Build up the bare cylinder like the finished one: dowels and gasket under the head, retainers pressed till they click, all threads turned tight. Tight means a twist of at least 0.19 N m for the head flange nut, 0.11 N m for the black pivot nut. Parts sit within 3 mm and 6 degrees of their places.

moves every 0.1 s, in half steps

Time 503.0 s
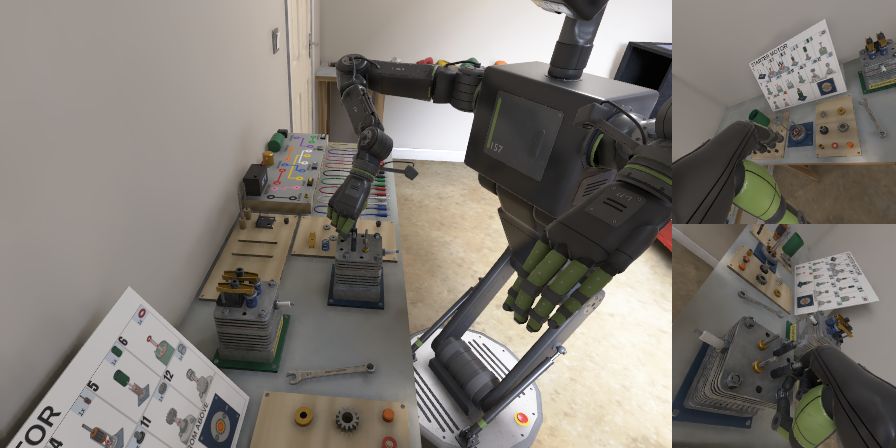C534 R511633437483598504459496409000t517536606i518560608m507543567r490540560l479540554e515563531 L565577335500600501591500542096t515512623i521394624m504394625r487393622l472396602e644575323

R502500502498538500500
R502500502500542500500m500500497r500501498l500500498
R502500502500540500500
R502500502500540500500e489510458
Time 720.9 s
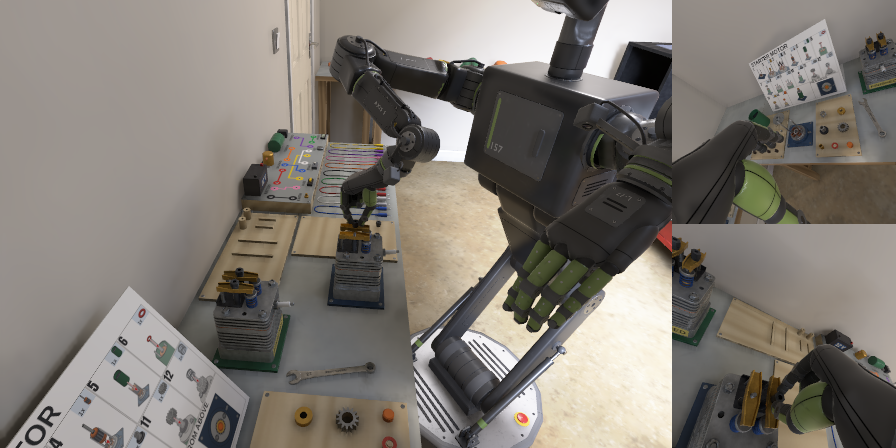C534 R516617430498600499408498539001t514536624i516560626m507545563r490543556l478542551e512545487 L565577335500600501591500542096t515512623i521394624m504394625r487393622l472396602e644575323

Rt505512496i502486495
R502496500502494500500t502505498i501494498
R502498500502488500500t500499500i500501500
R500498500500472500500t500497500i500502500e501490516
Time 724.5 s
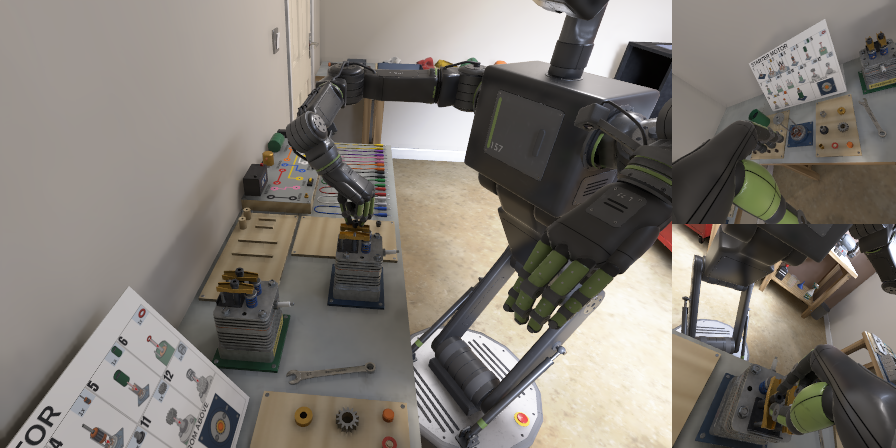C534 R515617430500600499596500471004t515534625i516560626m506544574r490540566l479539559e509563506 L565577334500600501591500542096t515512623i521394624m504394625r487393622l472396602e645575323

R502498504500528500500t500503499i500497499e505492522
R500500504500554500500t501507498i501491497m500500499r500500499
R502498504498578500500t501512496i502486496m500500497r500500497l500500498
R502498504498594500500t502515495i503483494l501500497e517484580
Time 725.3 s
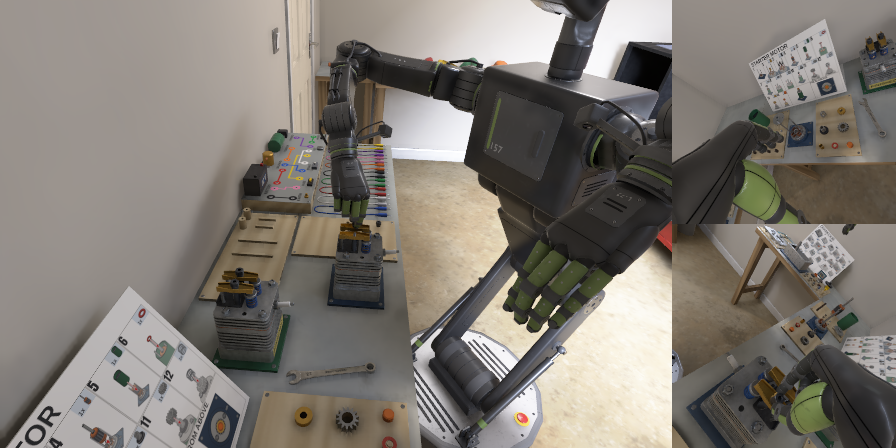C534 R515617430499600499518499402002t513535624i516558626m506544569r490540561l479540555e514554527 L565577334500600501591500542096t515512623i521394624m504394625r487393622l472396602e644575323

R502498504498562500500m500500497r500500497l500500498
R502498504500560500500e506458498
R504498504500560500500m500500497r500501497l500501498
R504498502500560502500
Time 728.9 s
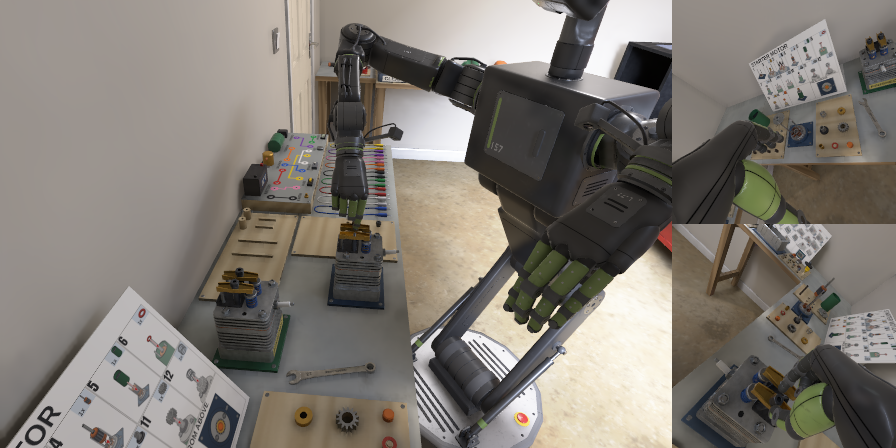C534 R515617430499600499509499400009t515530624i515564626m507544573r490540566l479539559e516544526 L565577334500600501591500542096t515512623i521394624m504394625r487393622l472396602e644575323

R502500504500444500500m500500502e486574500
R502498502500430500500e483576483
R500498502500414500500
R502500502500404500500
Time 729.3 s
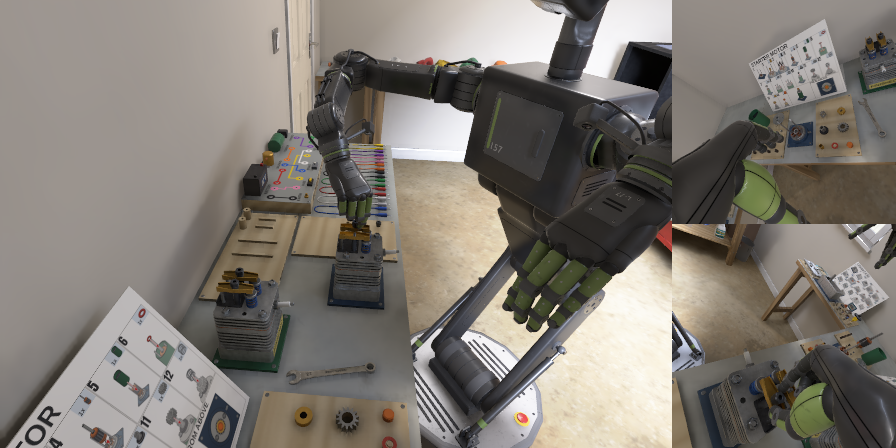C534 R515617430500600499561499421009t515530624i515564626m507544574r490540566l479539559e512559523 L565577335500600501591500542096t515512623i521394624m504394625r487393622l472396602e644575323

R502498500500400500500
R502498500500406500500e485512416
R502498500500420500500
R500496502502450502500
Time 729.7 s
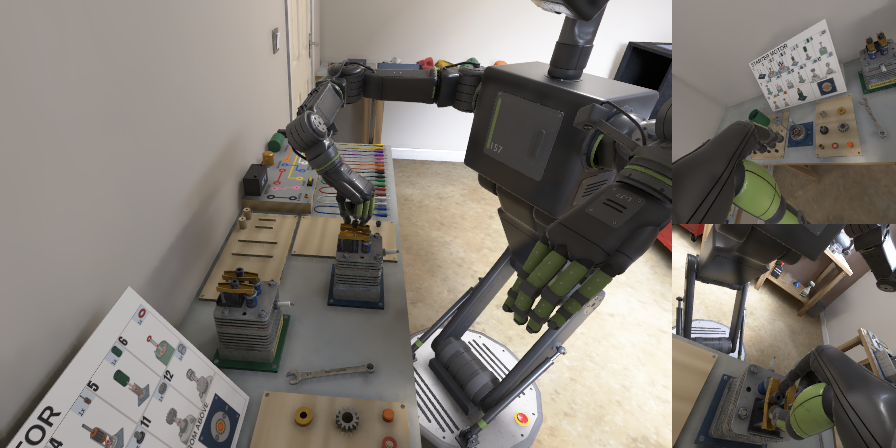C534 R515617430501600499596499472009t515530624i515564626m507544574r490540566l479539559e509563507 L565577334500600501591500542096t515512623i521394624m504394625r487393622l472396602e644575323

R500498504502480502500
hold
hold
hold
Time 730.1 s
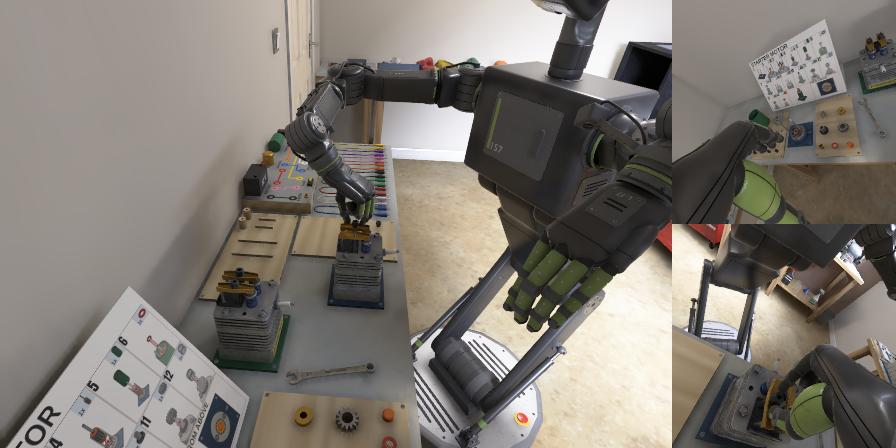C534 R515617430500600500597500477009t515530624i515564626m507544574r490540566l479539559e509563504 L565577335500600501591500542096t515512623i521394624m504394625r487393622l472396602e644575323

hold
R502498500t501505500i501494500
hold
Rt500505500i501494500
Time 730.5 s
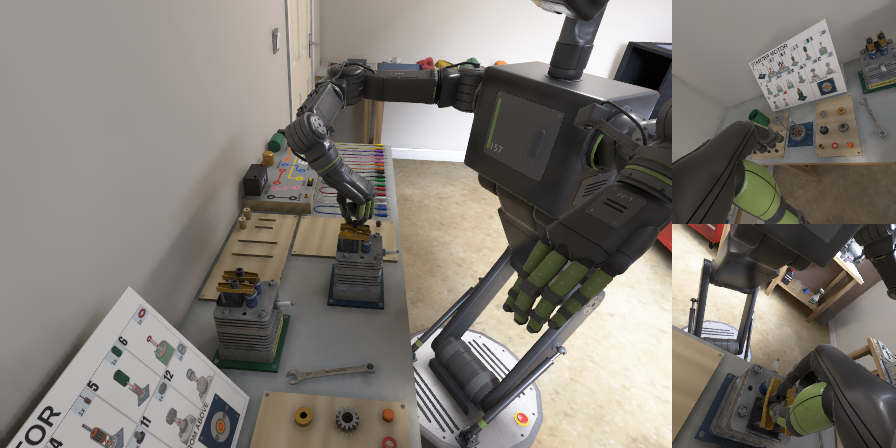C534 R515617430500600500597500476004t515533624i516560626m507544574r490540566l479539559e509563504 L565577334500600501591500542096t515512623i521394624m504394625r487393622l472396602e644575323

R502498504500504500500t500502500i500499499
R500498504498528500500t500505499i501493498m499500499
R500500504498554500500t501510497i502488496m500500497r500500497l500501498e506494552
R502500506498580500500t502514495i503484495l501500497
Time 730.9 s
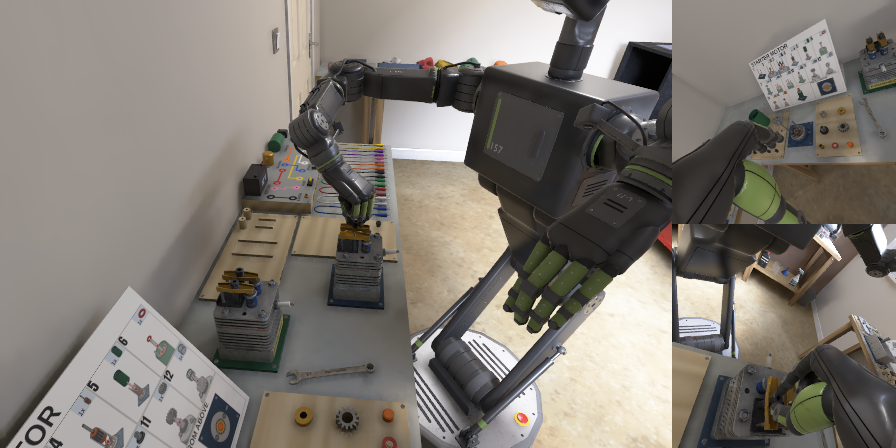C534 R515617430500600499587500451002t514534624i516559626m506544573r490541564l478539558e510562510 L565577334500600501591500542096t515512623i521394624m504394625r487393622l472396602e644575323

R502498506500596500500m500500497r500500497l501501497
R502498506498598500500t503514495m500500497r500500497l501501498e518478573
R502498504498592500500m500500497r500500497l501500498e520458559 Le498500500
R502498504498582500500m500500497r500500497l500500498
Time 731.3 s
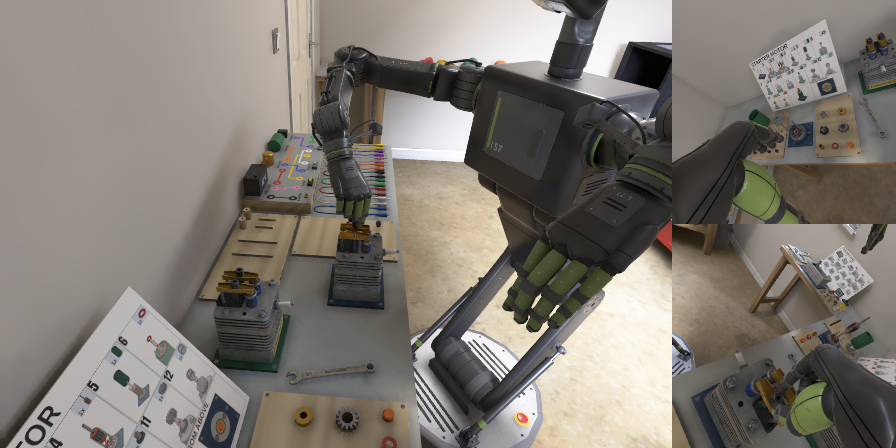C534 R515617430499600499534499406001t513535624i517558626m506544569r490540561l479540555e513557525 L565577334500600501591500542096t515512623i521394624m504394625r487393622l472396602e645574323

R504498504498570500500e515456528
R504498504498562500500t505514496i501485494m500500497r500501497l500500498
R504500504500560498500e508456500
R504500504500560498500m500500497r500501498l500501498
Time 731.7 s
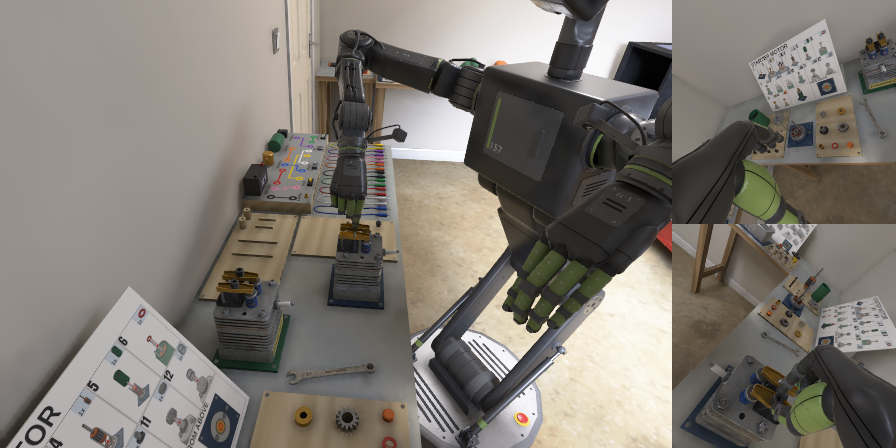C534 R515617430500600498488498401002t514535624i516558626m507544566r490541558l479540553e516548529 L565577334500600501591500542096t515512623i521394624m504394625r487393622l472396602e644575323

R506498504500560500500
R506498502500560500500m500501497r499501498
R506500502500568500500
R506500502500582500500t505514496r499501499l500501499
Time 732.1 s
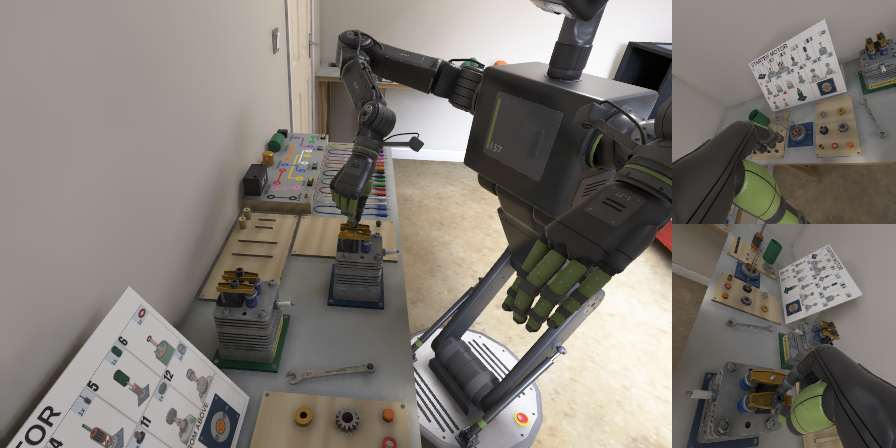C534 R515617430500600498443498418002t514535624i516559626m507545563r490542556l478541552e515547526 L565577335500600501591500542096t515512623i521394624m504394625r487393622l472396602e644575323

R506498500500592502500e478502427
R506498500500600502500
R506498498500604500500e482496389
R504498498502606500500
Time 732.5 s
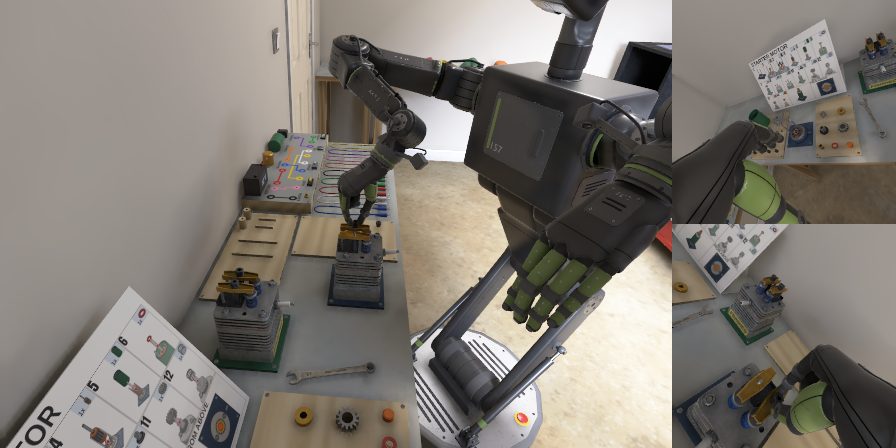C534 R515617430499600498402499480002t514535624i516559626m507545563r490542556l478542551e511548508 L565577335500600501591500542096t515512623i521394624m504394625r487393622l472396602e644575323

R504498498502602502500
R504498498502588502500e507492406
R504496498500566502500e514468430
R504496498500536502500
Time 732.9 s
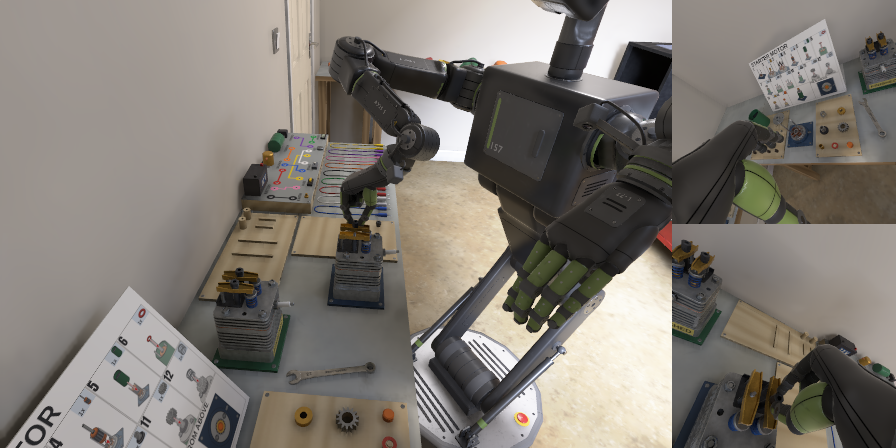C534 R515617430498600499407498536002t514536624i516559626m507545563r490542556l478542551e512546489 L565577334500600501591500542096t515512623i521394624m504394625r487393622l472396602e644575323

R502498498500512500500
hold
hold
R502498498500494500500t503508497i501490497
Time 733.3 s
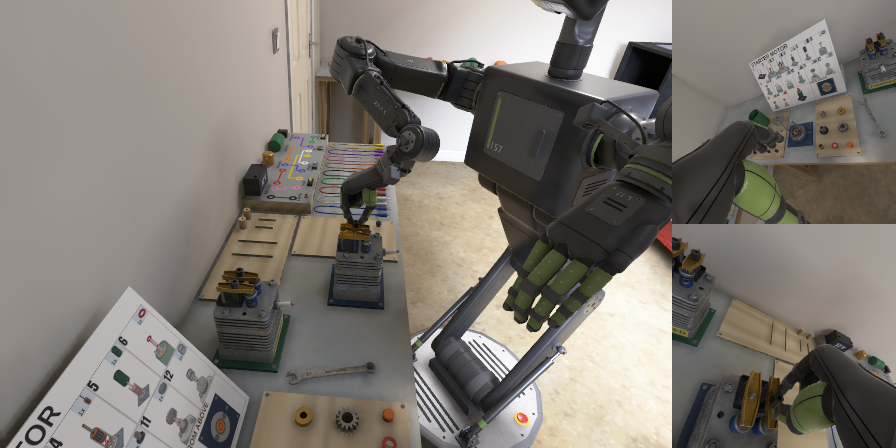C534 R515617430498600499408498538002t514536624i516559626m507545563r490542556l478542551e512546487 L565577335500600501591500542096t515512623i521394624m504394625r487393622l472396602e644575323

R502498498500484500500t501502499i500498499
R502498500500464500500t500498500i500501500e501488522
R502498500500442500500t500496500i500503500
R500498504500420500500t500495500i500504499
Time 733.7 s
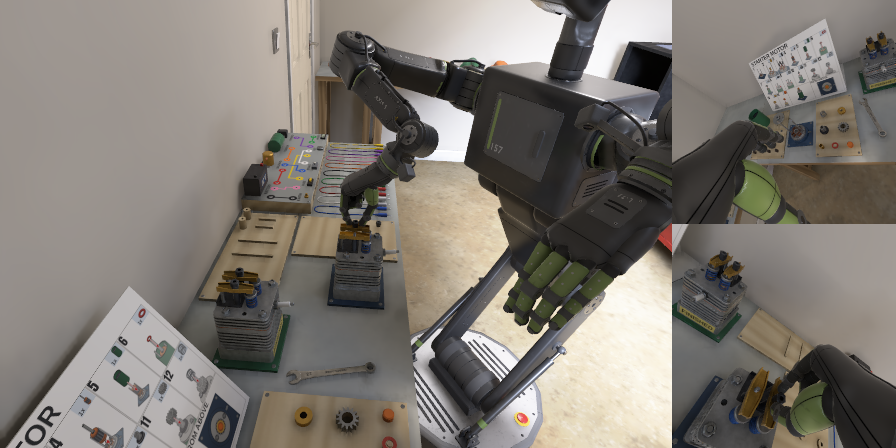C534 R516617429498600499400498505006t514533624i515563626m507545563r490542556l478542551e512544493 L565577334500600501591500542096t515512623i521394624m504394625r487393622l472396602e644575323

R500498506500404500500e501492594
R500498506500398500500i499501500m500500501r500500501l500500501
R500496504500398500500m500499505r500500503l501498503e511502608
R500498504500402500500i500499500m500499504r500499503l500499503
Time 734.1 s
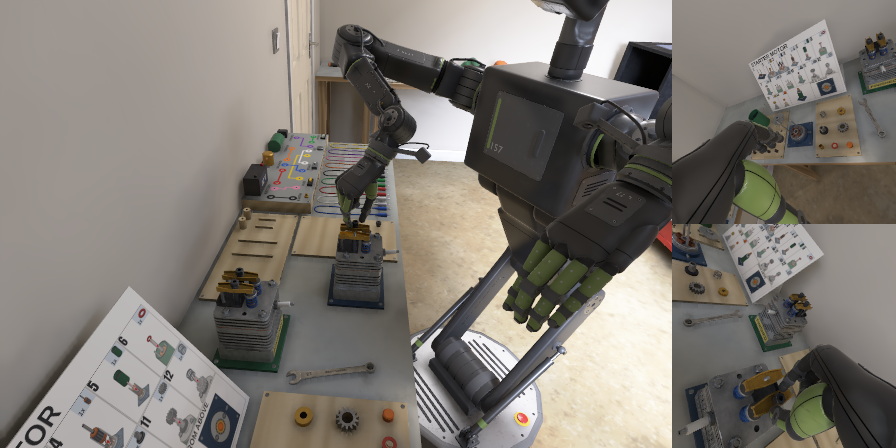C534 R515617430499600499424498435009t514530624i515565626m507544565r490542558l478541553e513543514 L565577335500600501591500542096t515512623i521394624m504394625r487393622l472396602e644575323

R500498502498406500500m500499507r500498507l501498505e520494573
R500498502498422500500r500499505l500500503e519476543
R498496502498438500500l500500503
R498498502500448500500m500501503r500500502l500500502
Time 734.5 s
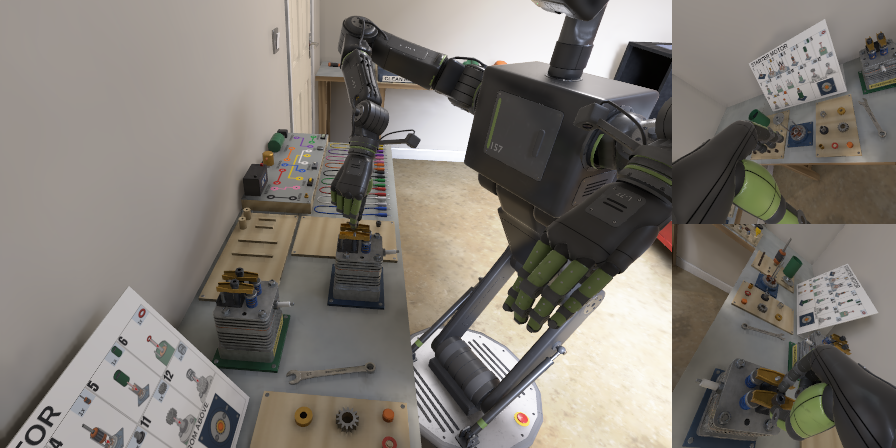C534 R515617430499600498469498405009t514530624i515564625m507543571r490541563l478540557e517540525 L565577334500600501591500542096t515512623i521394624m504394625r487393622l472396602e644575323

R498498502500452500500m500500502r500500502
R498498500500450500500m500500502e498510504
R500498502500450502500m499500502r500500502l501500501e490546512
R502498504500448500500e486568514
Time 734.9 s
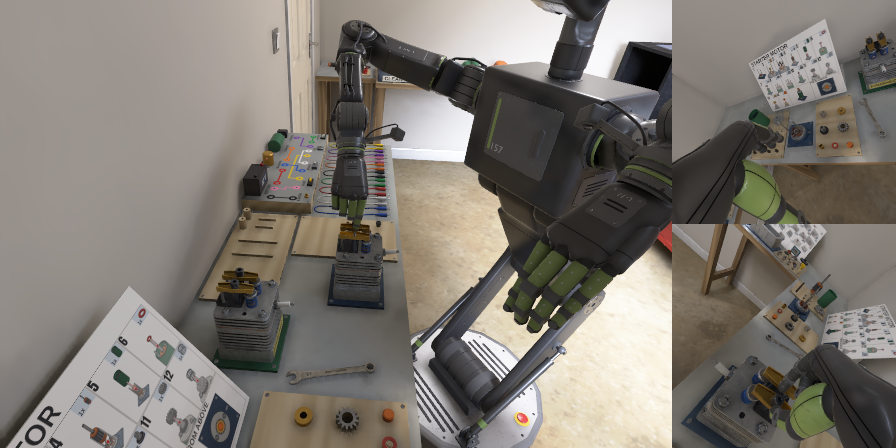C534 R515617430499600499505499400009t514530624i515564625m506543573r490541566l478540559e516542526 L565577334500600501591500542096t515512623i521394624m504394625r487393622l472396602e644575323

R500498504500446500500e486572508
R500500502500436500500m500500501l500499501e484580491
R502498502500420500500
R502498502500408500500
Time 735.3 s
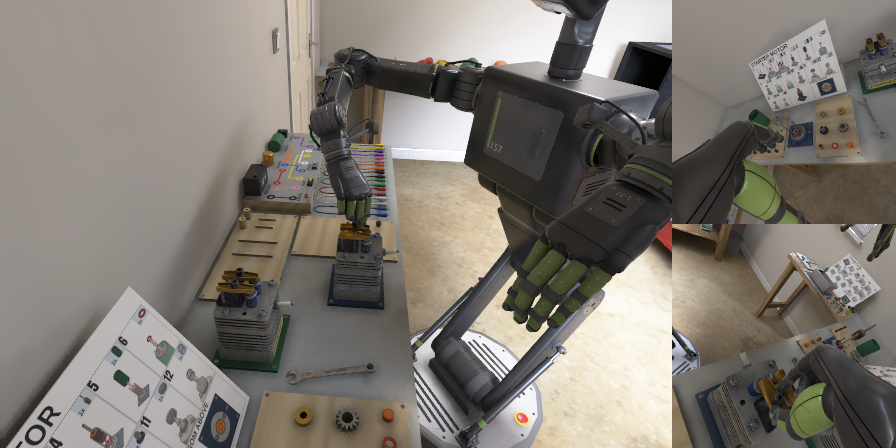C534 R515617430500600499555499416009t514530624i515564625m506543574r490540566l478539560e513558524 L565577335500600501591500542096t515512623i521394624m504394625r487393622l472396602e644575323

R502498498500400502500
R502498498500402500500
R502498500500416500500e490508422
R500498504500436500500
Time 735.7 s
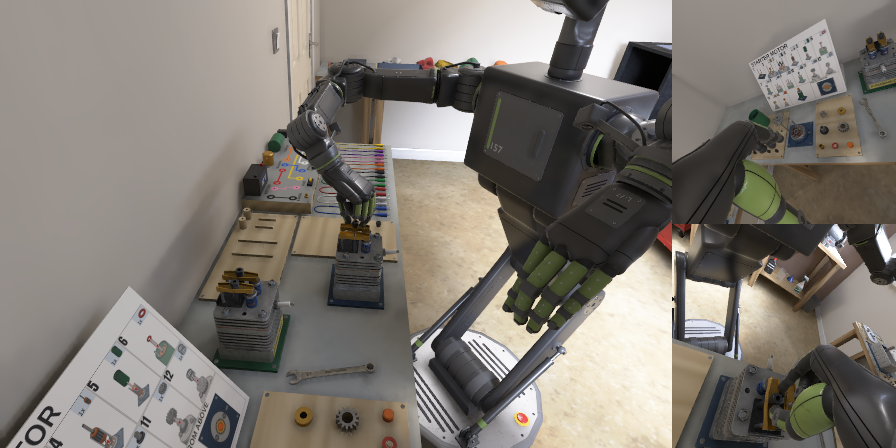C534 R515617430501600499595499468009t514530624i515564625m506543574r490540566l478539560e509563508 L565577334500600501591500542096t515512623i521394624m504394625r487393622l472396602e644575323

R500498504500468502500
R500498504500492502500
hold
hold
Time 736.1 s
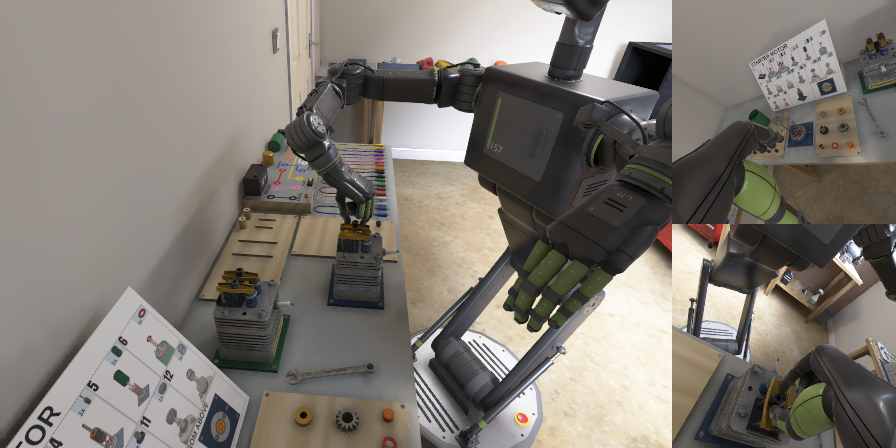C534 R515617430500600499597499476009t514530624i515564625m506543574r490540566l478539560e509563504 L565577335500600501591500542096t515512623i521394624m504394625r487393622l472396602e644575323

hold
R502500502502504500500t501502500i500497500
R502500502502508500500t500504500i500496500
Ri500496500
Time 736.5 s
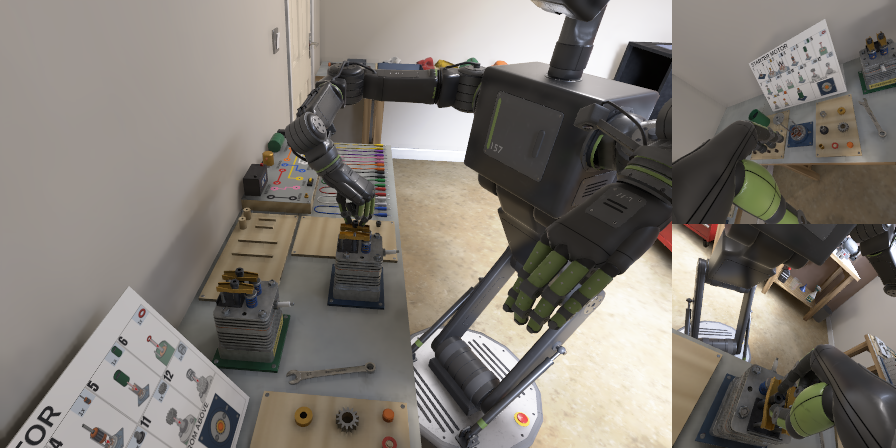C534 R515617430500600500596500473005t515533624i515561625m506543574r490540566l478539560e509563504 L565577334500600501591500542096t515512623i521394624m504394625r487393622l472396602e644575323

R500498504498508500500t500503500i500495500
R502498504498528500500t500503500i500495500
R502498504500554500500t501501500i501497499e506496550
R500500504500578500500t501507498i501493497m500500498r500500498l501500498
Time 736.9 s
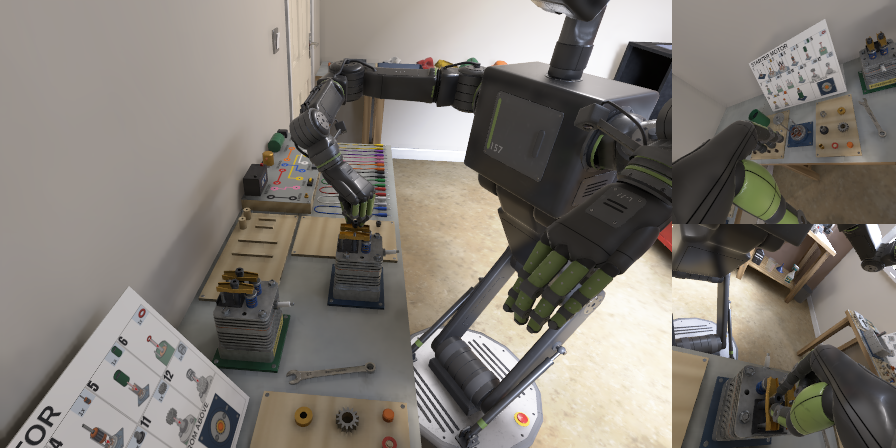C534 R515617430500600500584500446004t514533624i516559626m506544574r490540566l478539560e510562511 L565577334500600501591500542096t515512623i521394624m504394625r487393622l472396602e644575323

R500500504498594502500t502513496i502489495m500500497r500500497e517480580
R502498506498596502500t502514495i502487495l501501497
R502498504498590500500m500500497r500500497e520458557
R502498502498582500500m500500497r500500497l501501497
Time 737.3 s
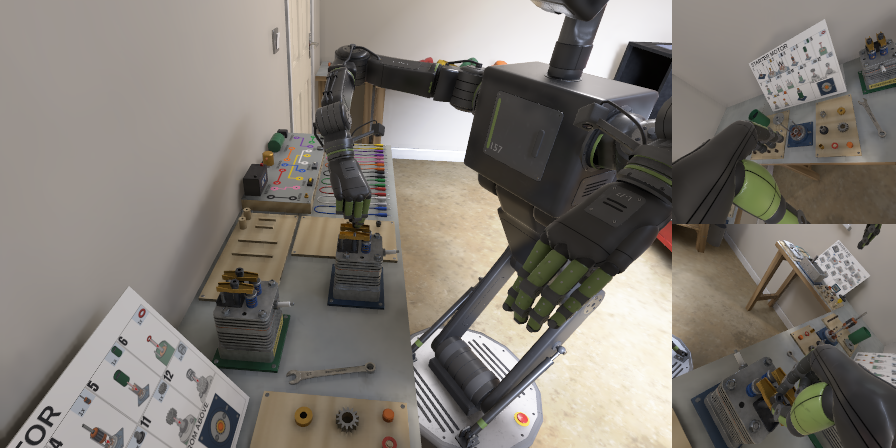C534 R515617430499600499531499405001t514535624i516559625m506544571r490540563l479540557e513556526 L565577335500600501591500542096t515512623i521394624m504394625r487393622l472396602e644575323

R502496502498568500500t503512496m500500497r500500497
R504498504498562500500m500500497r500500497l500500498
R504498502500560500500m500500497r500500497l500500498e506460498
R504498502500560498500
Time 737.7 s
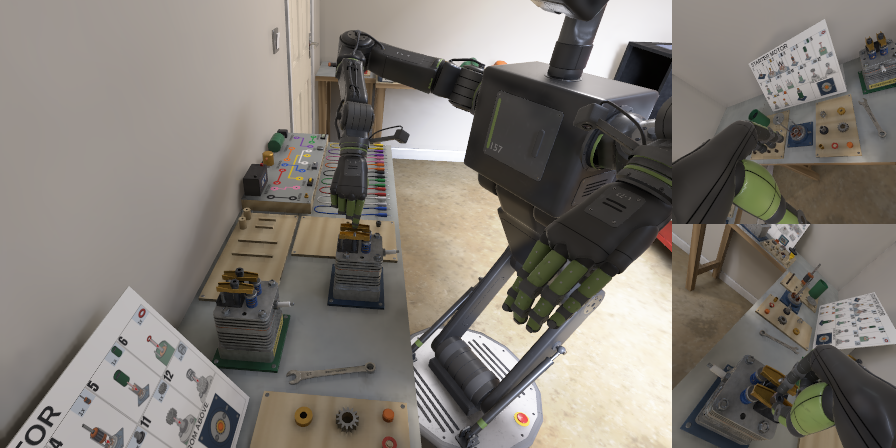C534 R515617430499600499485499401002t513535624i516559625m506544567r490540559l479540554e516548529 L565577334500600501591500542096t515512623i521394624m504394625r487393622l472396602e644575323

R504498502500562498500t504512496m500500497r500501497l500501498
R504498502500562500500
R504498502500572500500e487506468
R504498502500586500500m500501497r500501499l500501499
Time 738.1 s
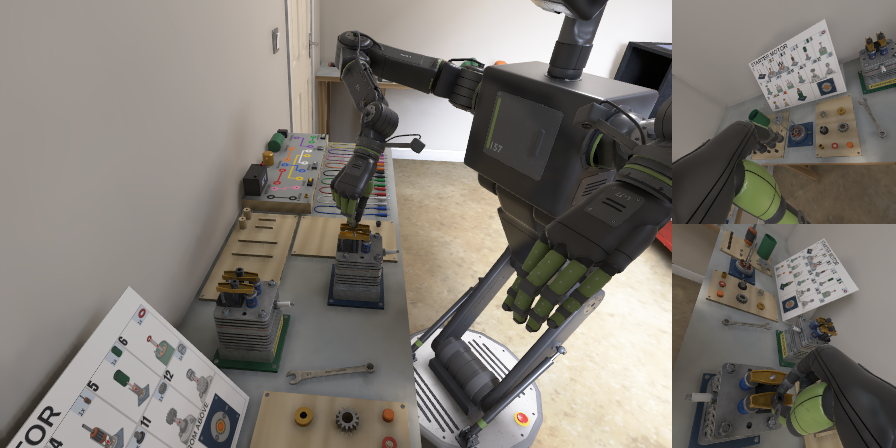C534 R515617430499600498438498422001t514535623i516559625m506544565r490541557l478541552e514548525 L565577335500600501591500542096t515512623i521394624m504394625r487393622l472396602e644575323

R504498500500596502500e477498419
R504498500500602502500
R504496500502606502500r500501499l500500499e486500380
R504496498502606500500
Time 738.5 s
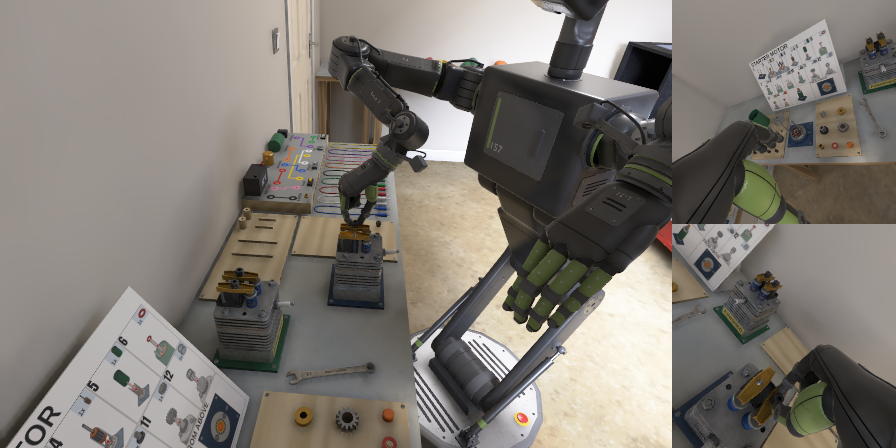C534 R515617430498600499401498486002t514535623i516559625m506545563r490542556l478542551e511548505 L565577335500600501591500542096t515512623i521394624m504394625r487393622l472396602e644575323

R504496498502598500500e501502398
R504496500502582500500e511482414
R504496500502558502500e514470436
R504496500502528500500
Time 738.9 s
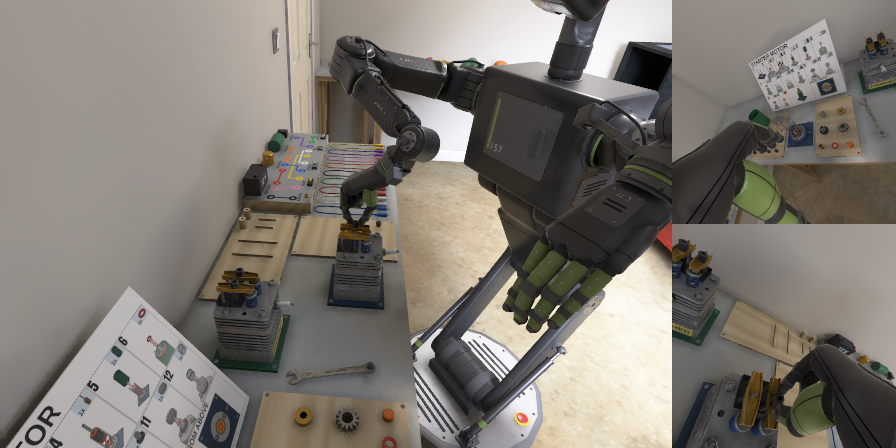C534 R515617430497600500407498537002t514536623i516560625m506545562r490543556l478542551e512546488 L565577334500600501591500542096t515512623i521394624m504394625r487393622l472396602e644575323

R504496500500508500500
hold
Rt505512496i502486495
R502496500502496498500t503506498i501493498
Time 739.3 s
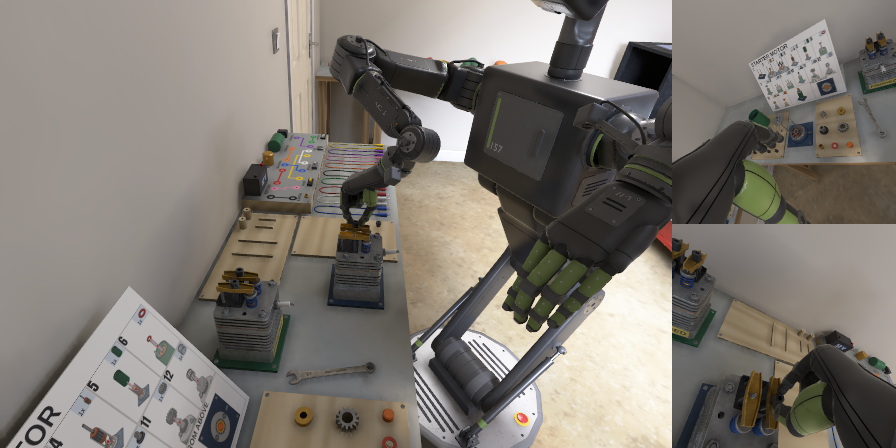C534 R515617430497600499407498538002t514536623i516560625m506545562r490543556l478542551e512545487 L565577335500600501591500542096t515512623i521394624m504394625r487393622l472396602e644575323

R502496500502490498500t499500500i501500500
R502496500500476500500t500498500i500502500
R502498502500454500500t500497500i500502500
R502498504502432500500t500498500e496488558
